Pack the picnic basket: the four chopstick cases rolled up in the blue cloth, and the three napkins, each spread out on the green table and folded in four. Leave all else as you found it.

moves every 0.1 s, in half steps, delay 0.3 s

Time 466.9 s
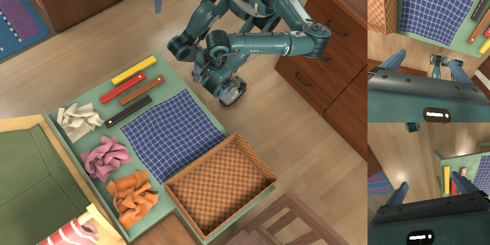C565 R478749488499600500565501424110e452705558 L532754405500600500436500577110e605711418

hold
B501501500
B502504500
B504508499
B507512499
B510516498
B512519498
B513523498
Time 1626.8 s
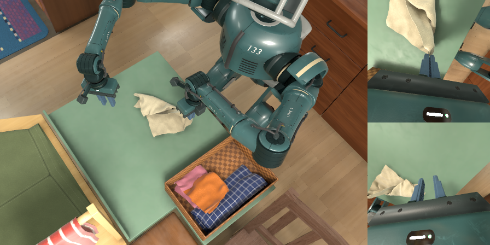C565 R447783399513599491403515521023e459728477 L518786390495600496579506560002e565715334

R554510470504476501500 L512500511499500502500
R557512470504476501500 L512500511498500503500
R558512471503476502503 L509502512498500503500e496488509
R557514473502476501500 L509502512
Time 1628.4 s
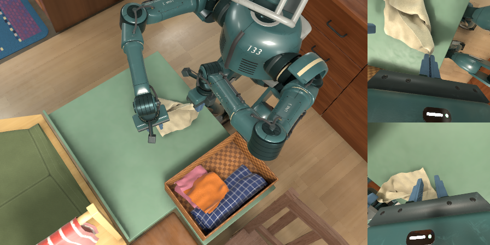C565 R487792380511599508407513465029e469730450 L525787398490599492579513560002e562711338

R500500500500504500500
R502502501500508500500
R502502501502516501500
R502502501503522502500
R502502501502528504500
R503504502502532504500
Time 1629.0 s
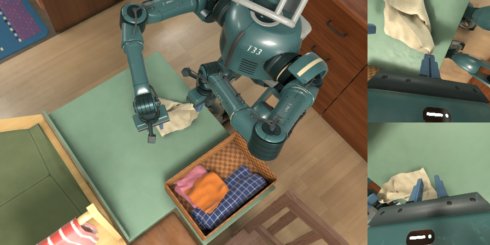C565 R487792380511599508407513466029e468730450 L525787398490599492579513560002e562711338

R503506502502534504500
R503506502502534504500e501490498
R503506502502534504500
R503504502502534504500
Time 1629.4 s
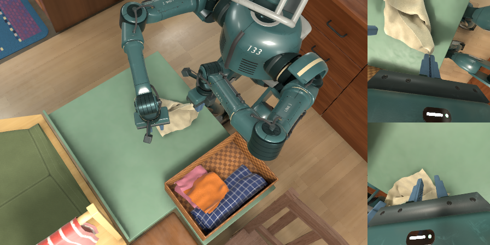C565 R488793381510599508401511487029e468729450 L525787398490599492579513560002e562711338

R503506502503534502500
R505506504503534502500
R505506504502532504500
R503506502502532504500
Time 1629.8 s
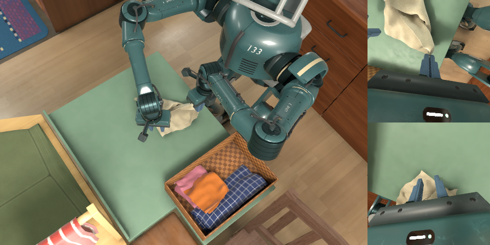C565 R489794381509599507401508513029e468728450 L525787398490599492579513560002e562711338

R503508502500534503500
R505508504502534501500
R505508504503534502500
R506508502503534502500
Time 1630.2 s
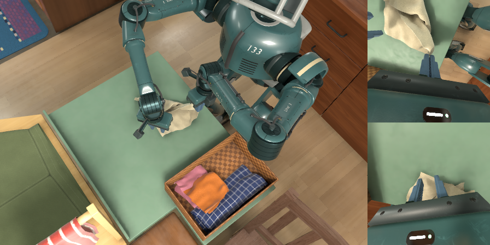C565 R489795382508599507407505537029e468727450 L525787398490599492579513560002e562711338

R506510502502534504500
R503510502500534503500
R503510502502532501500
R505510504503532502500
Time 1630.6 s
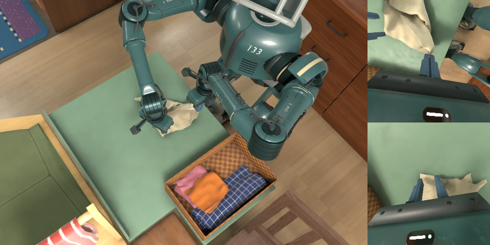C565 R491797383508600506420503560029e468727451 L525787398490599492579513560002e562711338

R506508502503530502500
R503506502502526501500
R503506502500518500500
R502504501500510500500
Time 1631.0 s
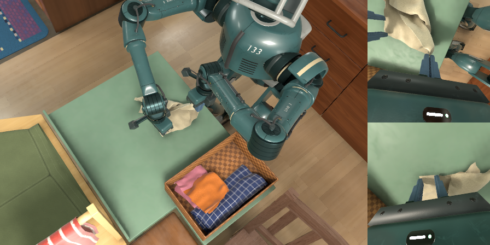C565 R491799383507600506437500578029e468727451 L525787398490599492579513560002e562711338

R502502501502506501500
hold
R500500500
hold
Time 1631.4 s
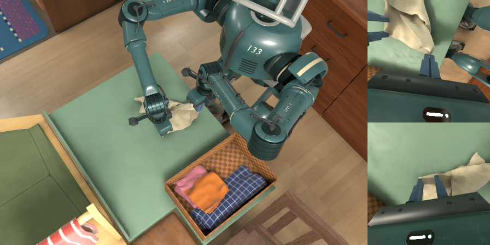C565 R492801384507600505449499586029e468727451 L525787398490599492579513560002e562711338

hold
R500506500
R502512501
R502514501
R502514501
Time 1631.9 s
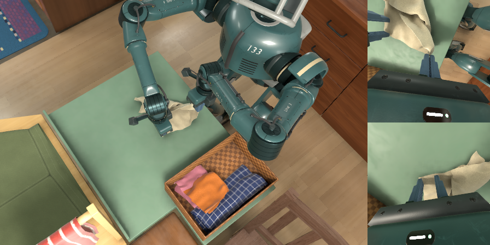C565 R492801384507600506450498587029e468727450 L525787398490599492579513560002e562711338

R502514501
R502516501
R502512501
hold
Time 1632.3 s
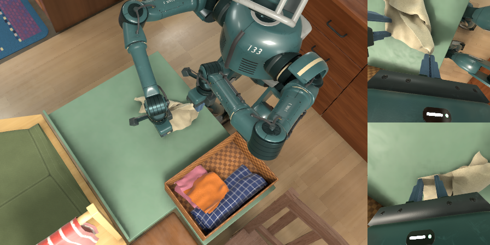C565 R492802384507600505451499587029e468728450 L525787398489599492579513560002e562711338

R500510500
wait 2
R502510501500498500497
hold
R500508503
hold
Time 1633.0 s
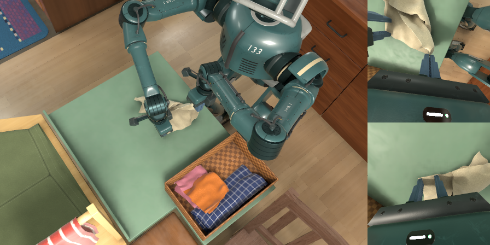C565 R492802384507600505450499587029e468728450 L525787398490599492579513560002e562711338

R500508503503500500495
hold
hold
hold
R500508503501500498496
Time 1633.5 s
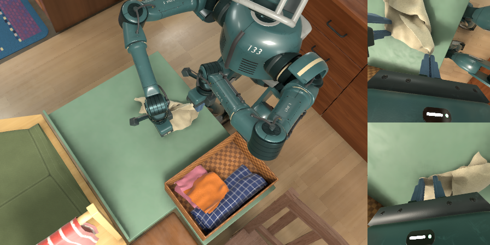C565 R492802384506600505450499586021e468728450 L525787398490599492579513560002e562711338

hold
hold
hold
R500508503502500501495
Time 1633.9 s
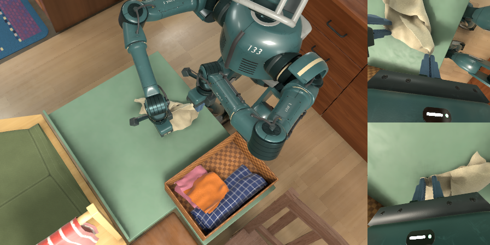C565 R493802384507600505450499586017e468728450 L525787398490599492579513560002e562711338

hold
hold
R500508503501500498500
R500508503501500498497
R500508503501500498506
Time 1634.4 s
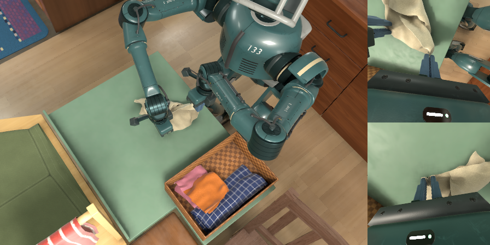C565 R493802384506600505450499587013e468727450 L525787398490599492579513560002e562711338

hold
hold
R500508503503500500497
hold
R502510501500500500505
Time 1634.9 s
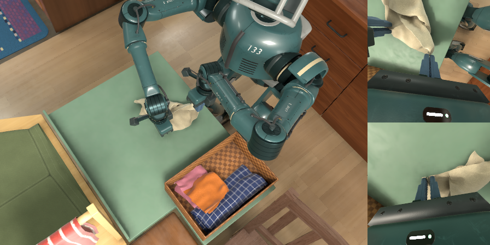C565 R493802384507600505450499586009e468728451 L525787398490599492579513560002e562711338

hold
R500508503501500498495
hold
hold
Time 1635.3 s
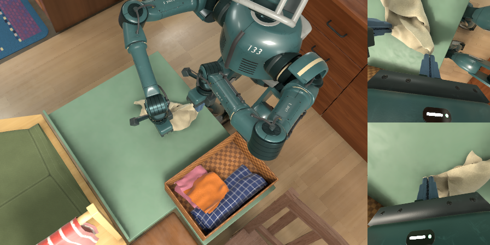C565 R493802384507600505450499587005e468728450 L525787398490599492579513560002e562711338

hold
hold
hold
hold
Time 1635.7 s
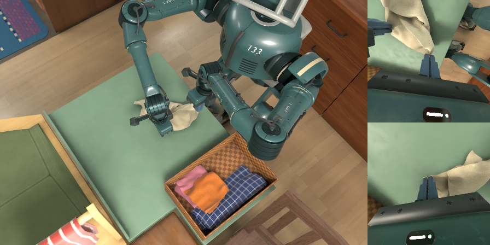C565 R493802384507600505450499587002e468728451 L525787398490599492579513560002e562711338

R500508503
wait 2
R500504503 L500500497
R499498502 L500498497500502500500
R496484499502502501500 L499494494
R492470497500504503500 L499490492501504498500
R491462498499506502500 L499488487502506497500
R487458501499506502500 L498486486502506497500
R484456501500510503500 L495482486501506496500
